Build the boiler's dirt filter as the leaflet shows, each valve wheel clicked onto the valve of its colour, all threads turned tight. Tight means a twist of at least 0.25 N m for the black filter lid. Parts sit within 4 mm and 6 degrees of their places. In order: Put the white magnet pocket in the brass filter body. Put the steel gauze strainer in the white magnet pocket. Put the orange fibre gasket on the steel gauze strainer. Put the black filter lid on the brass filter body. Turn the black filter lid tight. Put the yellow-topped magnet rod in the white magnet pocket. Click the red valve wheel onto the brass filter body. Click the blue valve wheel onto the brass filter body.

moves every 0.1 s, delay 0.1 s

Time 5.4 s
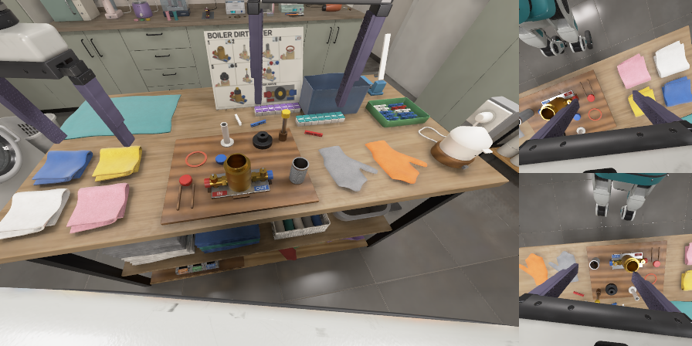C552 R519543325500600500400500506128e582492286 L422560318500600500400500506128e380494256

hold
B501500505
B502500517
B504500532
R498500500 B506500547
L498500499 B507500558
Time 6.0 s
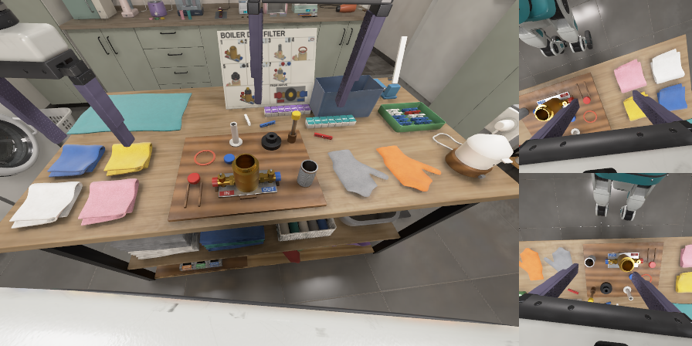C552 R519543325500600500400500506128e583492285 L422560318500600500400500506128e380494258

B508501564
B509501566
B508500564
B507500558
B506500547
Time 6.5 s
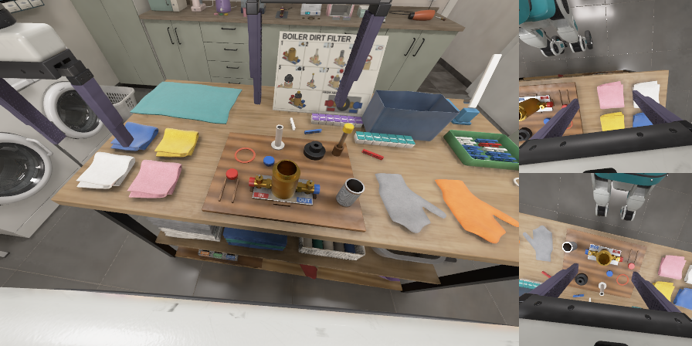C552 R519543325500600500400500506128e583492284 L422560318501600500400501506128e380495258

B505500534
L501500501 B502500518
R501500500
R502500499 L502500500
L501500500
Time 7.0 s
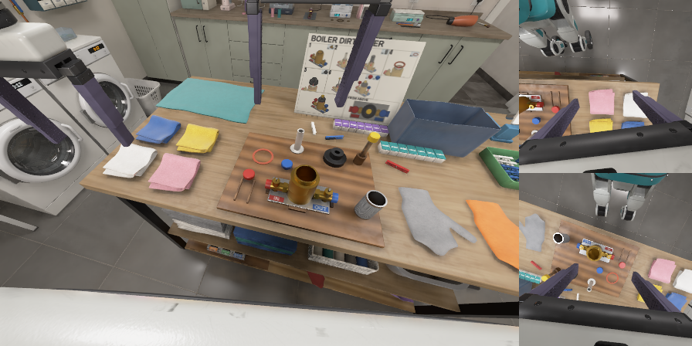C552 R519543325500600500400500506128e582492287 L422560318501600500400501506128e379495256

R500500501
hold
hold
hold
R502501506500499500460
R505503513500499500460
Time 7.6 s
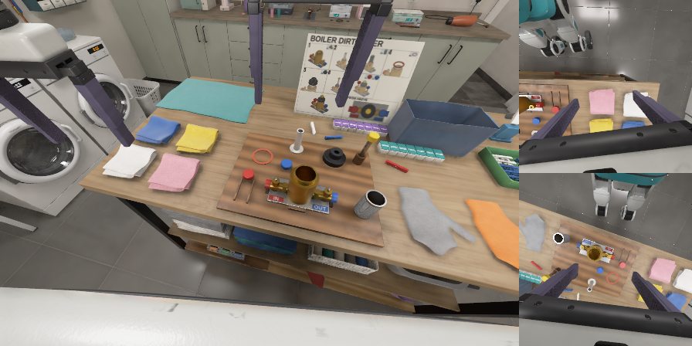C552 R519543325500600500400500506128e582492287 L422560318500600500400500506128e380494256

R508513523500498500460
R511523531501497500500
R513530536501496500460
R513533537501496500460
R512534536501496500460e495518510
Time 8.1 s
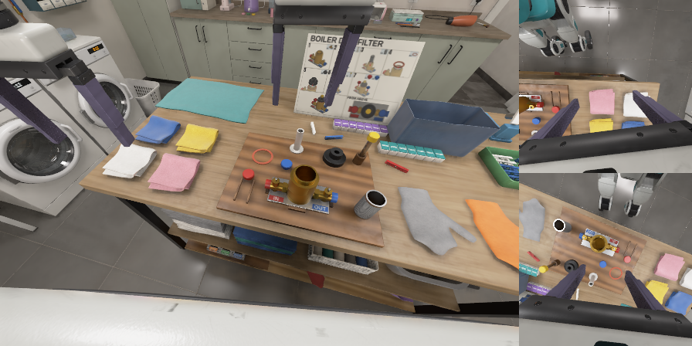C552 R524552338500600500400500501086e581499291 L422560318500600500400500506128e379494256

R512535535502496500500
R512536535502497500500
R512537535501497500500
R512537534501496500500
R511538532502496500500
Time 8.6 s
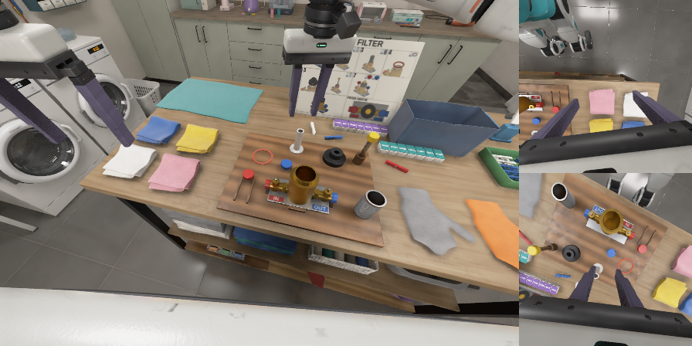C552 R531572358500600501400500494046e576511297 L422560318500600500400500506128e379494256

R510538529502496500500
R508536525502496500500
R505528516
R502518508
R501508504501499500500
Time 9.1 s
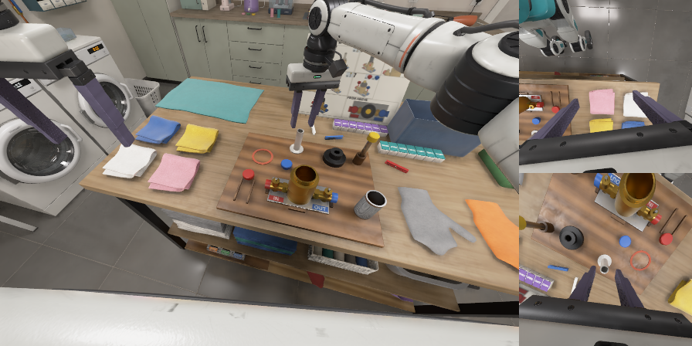C552 R536591372499600502401499488046e567525301 L422560318500600500400500506128e380494256

R500503502501499500500
R499500501
hold
hold
hold
R501504499
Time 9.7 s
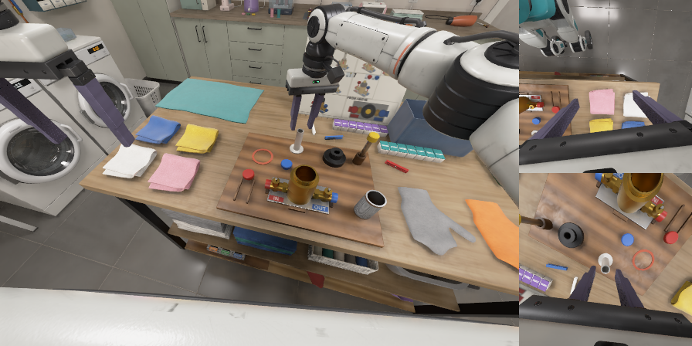C552 R536594373499600503401500487046e567526302 L422560318500600500400500506128e380494256

R501509498e504500500
R500511498
R500509500
hold
hold
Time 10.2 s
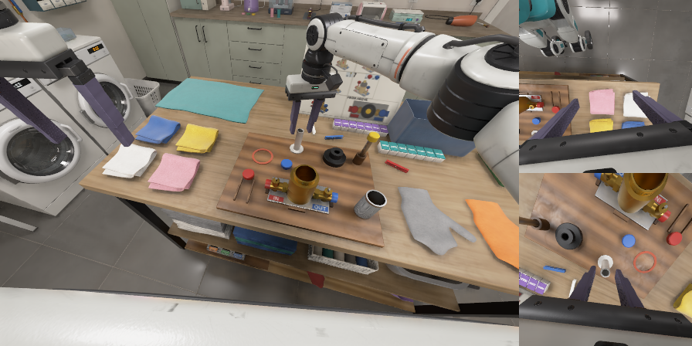C552 R537598372499600503401500487046e568527302 L422559318500600500400500506128e380494256

hold
R500500500500500500472
hold
hold
hold
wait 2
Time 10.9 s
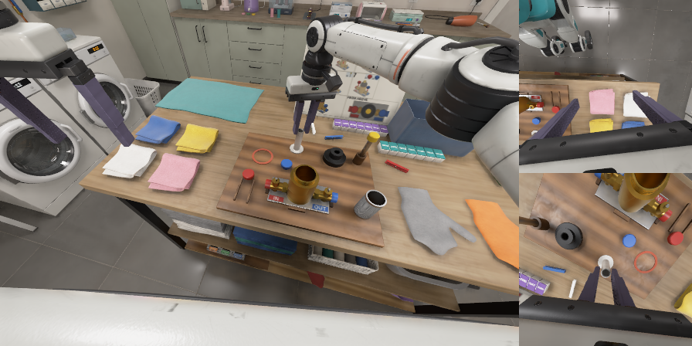C552 R537598372499600503401500487022e568527302 L422559318500600500400500506128e380494256

hold
hold
R500500500500500500495
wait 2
R500494500
R500486498
R499475491
R498467482
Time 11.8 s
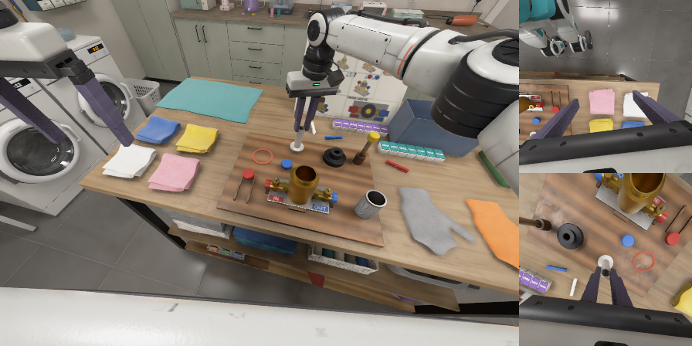C552 R537594371499600503401500487022e568526301 L422560318500600500400500506128e380494256

R497465473
R497466466e529473488
R497468462e526473487
R497470460
R497473459
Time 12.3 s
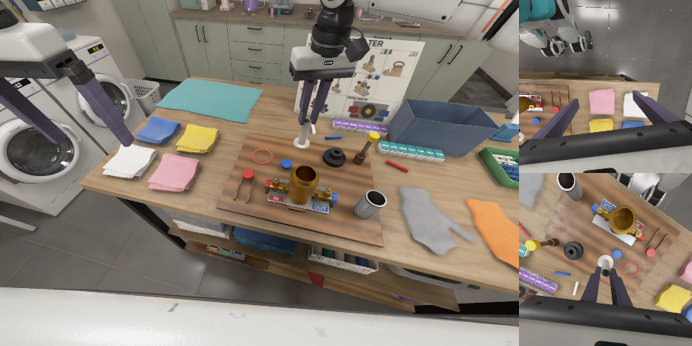C552 R535575355500600504401500487022e583512296 L422560318501600500400501506128e380494256

R496475458
R496478457
R496482456e515484486
R496493459
R497503466
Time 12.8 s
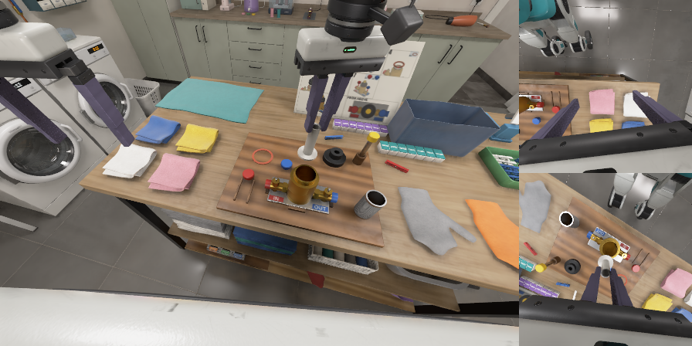C552 R533563331500600504401500487022e595503288 L422560318501600500400501506128e380494256

R498509480
R499511491
R499509497
hold
hold
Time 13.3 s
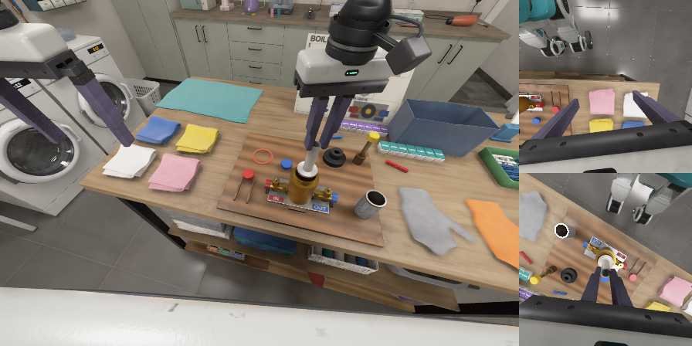C552 R532567323499600503401500487022e599503286 L422560318500600500400500506128e379494256

hold
R500504500
R500509501
R501513501
R501516500
R500523500
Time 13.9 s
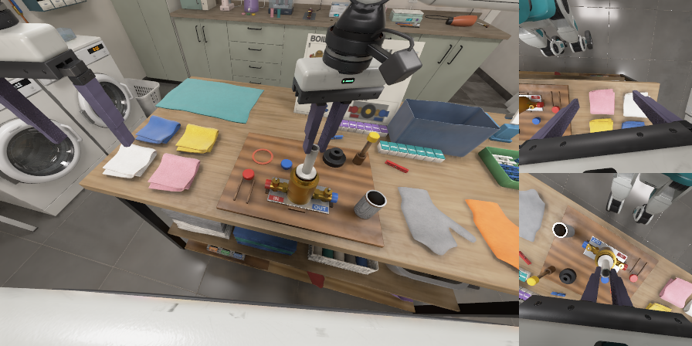C552 R532571323499600503401500487022e599505286 L422560318500600500400500506128e380494256

R500531500e500509504
R500534500
R500531500500500500500
R500523499
R500514500500500500512
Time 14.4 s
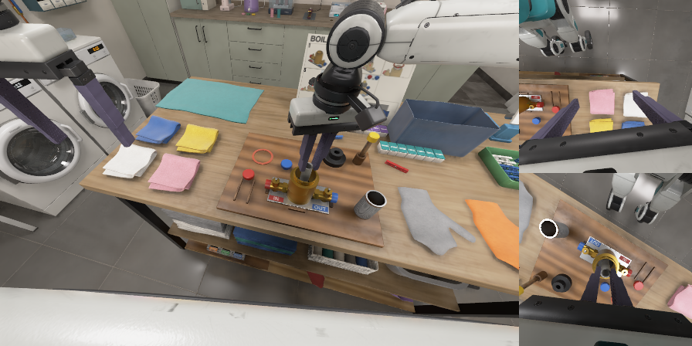C552 R532587323500600503401500487022e600511289 L422560318500600500400500506128e379494256

R500506500
R500502500
hold
hold
hold
R500494500
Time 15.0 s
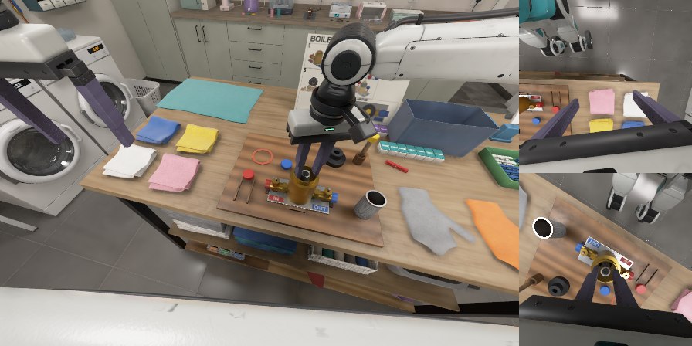C552 R532591323500600503401500487034e600513289 L422560318500600500400500506128e379494256

R502489499500500500538
R512487496
R523489493
R534493489499500500500
R542497487e532501474
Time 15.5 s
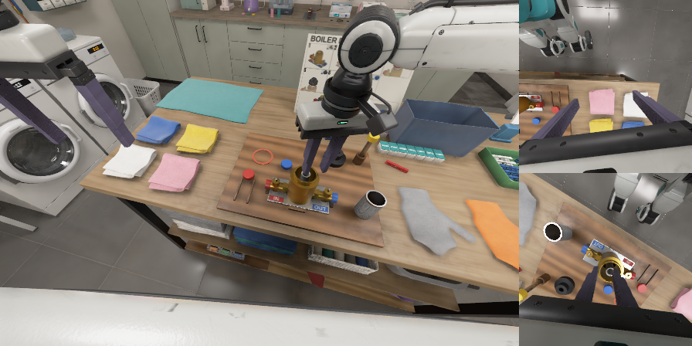C552 R538586322500600503401500487034e605512286 L422560318501600500400501506128e380494256

R544501486e533504471
R544504486499500499500e531508471
R544507486498500499500e529511470
R542510487e526511469
R538514488
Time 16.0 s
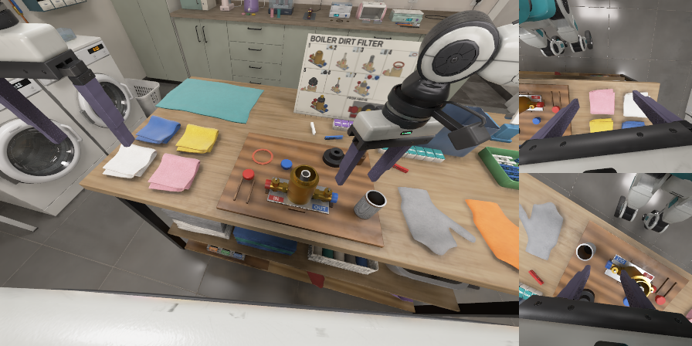C552 R562587314500600501401500487072e623515269 L422560318501600500400501506128e379494256

R532517490499500499500
R520517493
R509513497
R503507499
hold
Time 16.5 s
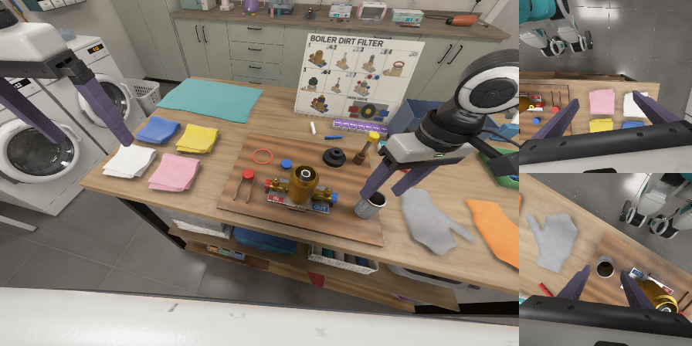C552 R576595309500600500401500487072e631521258 L422559318501600500400500506128e379494256

hold
R499505500
R499509500
R500510500
R500509500
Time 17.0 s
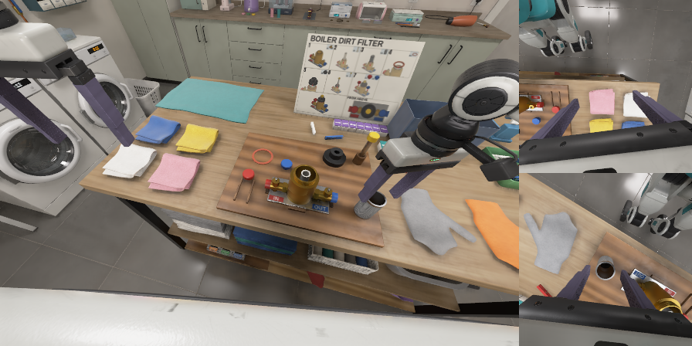C552 R576598309500600500401500487072e631522259 L422560318500600500400500506128e380494256

R500506500
hold
R500500500
R500499500500500500472
hold
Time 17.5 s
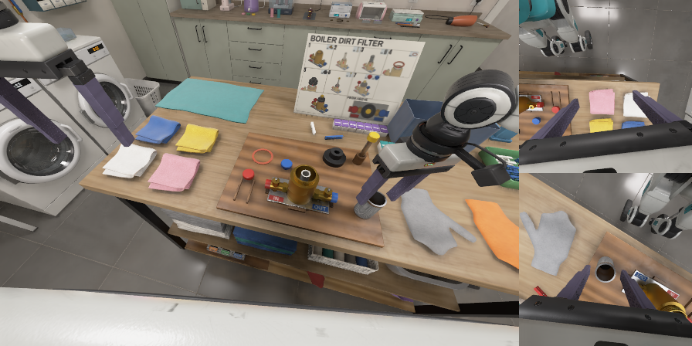C552 R576600309500600500401500487072e631523259 L422560318500600500400500506128e380494256

R500500500
hold
hold
hold
hold
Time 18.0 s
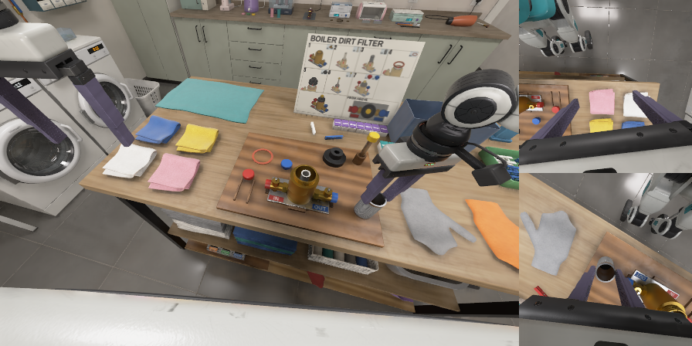C552 R576600309500600500401501487048e631523259 L422560318500600500400500506128e380494256

hold
R500494500500500500495
R499486501
R492476503
R484468505e491483511
R476466508e486479517
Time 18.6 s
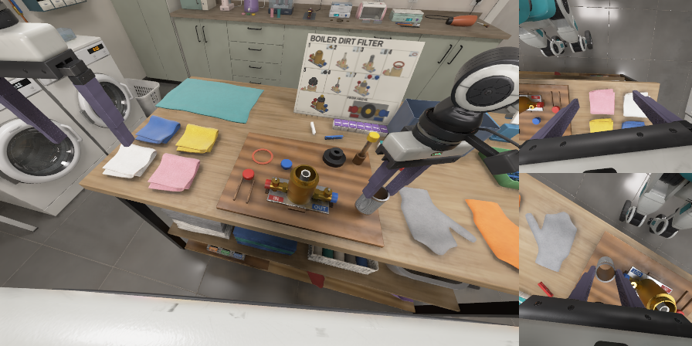C552 R574592310500600501401500487048e630521260 L422559318500600500400500506128e379494256

R471466510e481480522
R467468510e477480524
R465470511e475480523
R463472512e473482523
R462474512500500501500e470483523
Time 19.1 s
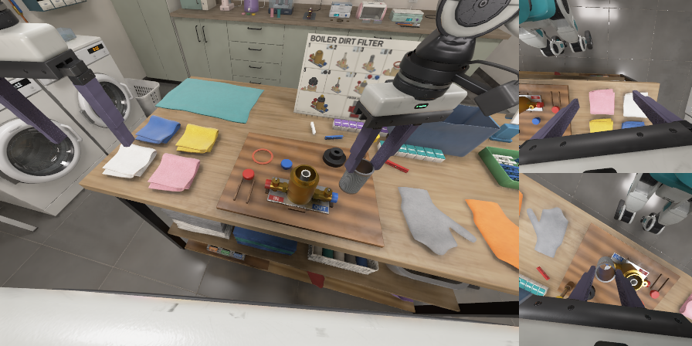C552 R556574316501600500401501487048e619510271 L422560318500600500400500506128e380494256

R461478513e468484522
R460483513e467487521
R464494511e470493518
R471504509
R483510506
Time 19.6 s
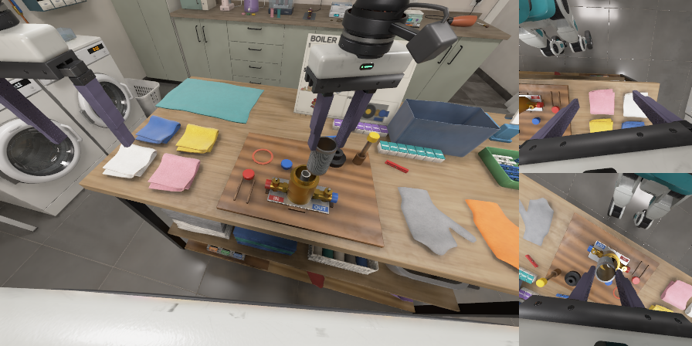C552 R535566322501600500401501487048e601502284 L422560318500600500400500506128e380494256

R493511503
R499507501
hold
R500500499
hold
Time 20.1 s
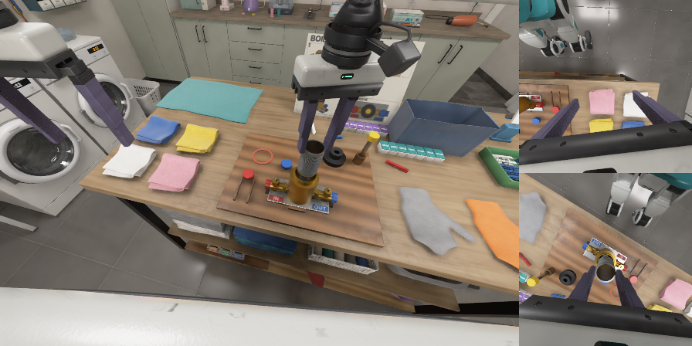C552 R532569324500600500401500487048e598503286 L422559318500600500400500506128e380494256

R500501500
R500504500
R500508500
R501511500
R501514500
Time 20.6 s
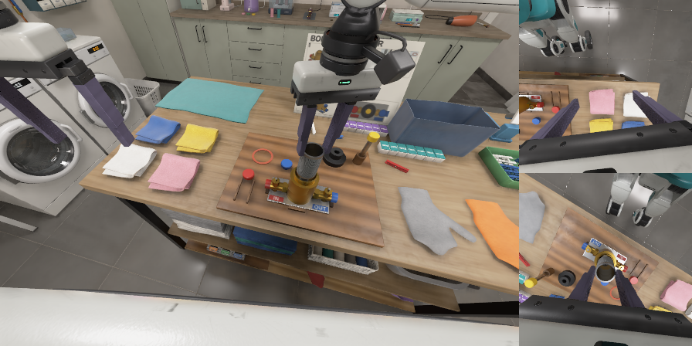C552 R532572323500600500401500487048e598504287 L422559318500600500400500506128e380494256

R500522500
R500529500e500509504
R500531500
R500528500
R500521500
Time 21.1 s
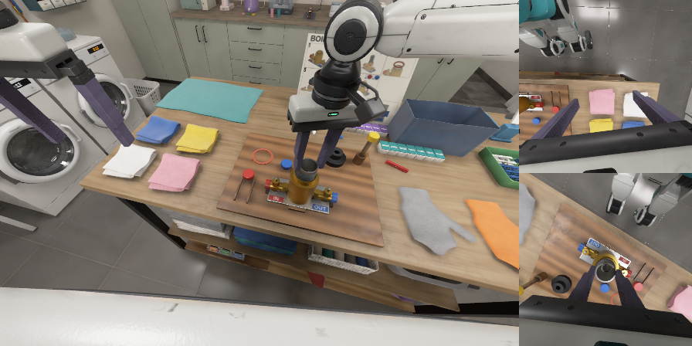C552 R532586323500600500401500487048e598509289 L422560318500600500400500506128e380494256

R500513500500500500510
hold
hold
hold
R500500500
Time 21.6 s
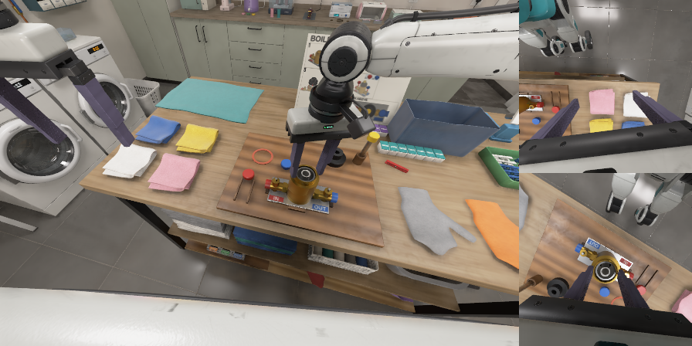C552 R532591323500600500401500487058e598513290 L422560318500600500400500506128e380494256

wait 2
R500494501
R499488502500498500540
R493487509500494500500
R487492518500491500500
R481501528501487500500
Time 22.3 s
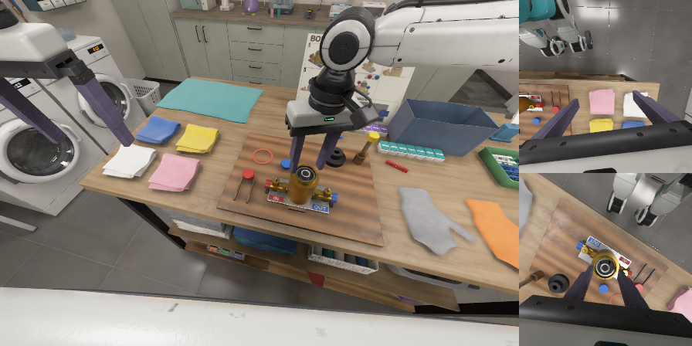C552 R531587325500600500402500483062e597511290 L422559318500600500400500506128e379494256

R477510535501484500500e468509516
R476516536501483500500e465512516
R475519536501483501500e464518515
R476522535502483501500e463519513
R477524535502483500500
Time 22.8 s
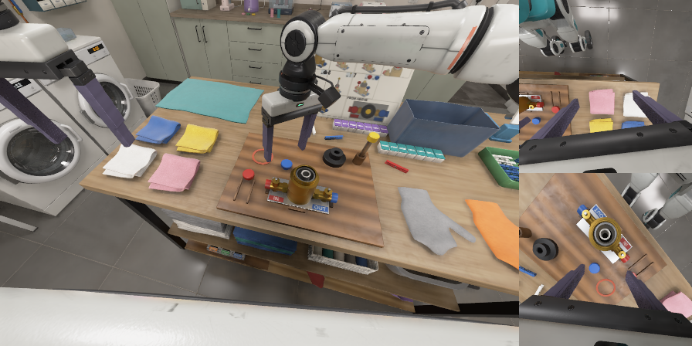C552 R519592343499600500411499455098e579518299 L422560318500600500400500506128e380494256

R477526534502483501500
R478529531502483501500
R483529526502485501500
R487526520502488500500
R492520513502491500500
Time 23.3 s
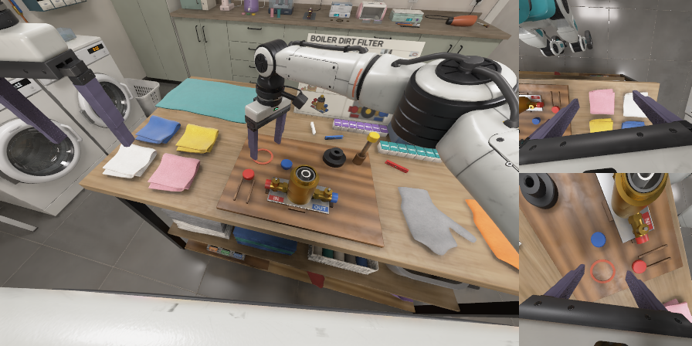C552 R507607360498600500429499429098e556532302 L422560318500600500400500506128e380494256

R497513506502495500500
R500507503501498500500
R500502502
hold
R500500500501500500500
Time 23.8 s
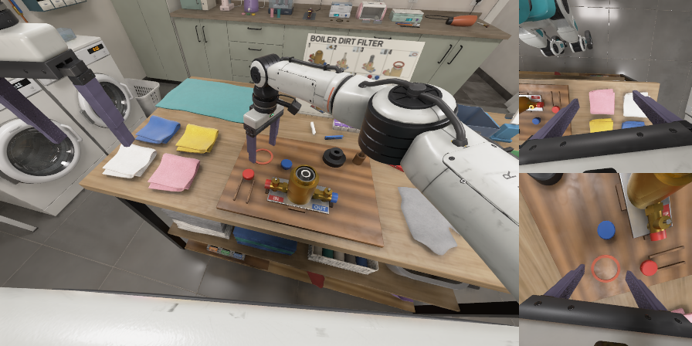C552 R505613364498600501436500423098e548537301 L422560318500600500400500506128e379494256

hold
hold
R500506500
R500511500
R500513500
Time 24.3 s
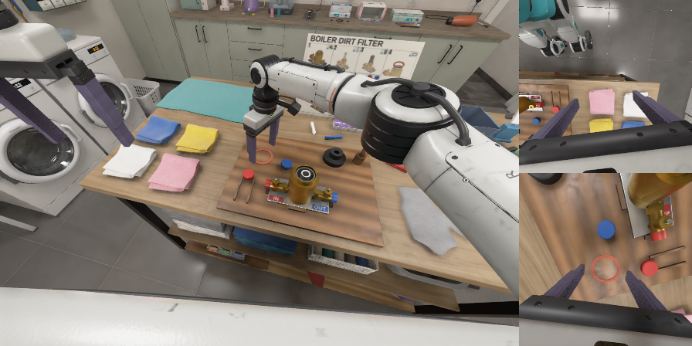C552 R505614364498600502436500423098e549537301 L422560318500600500400500506128e380494256

R500512500
R500507500
hold
hold
R500501500500500500474
hold
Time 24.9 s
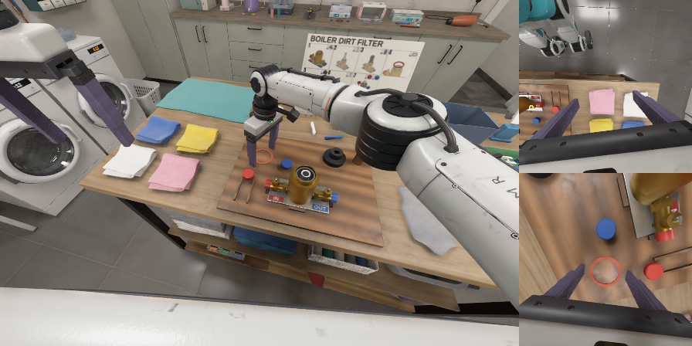C552 R505619364498600502436500423098e548540301 L422560318500600500400500506128e380494256

hold
hold
hold
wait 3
R500495500
R500487500500498500500
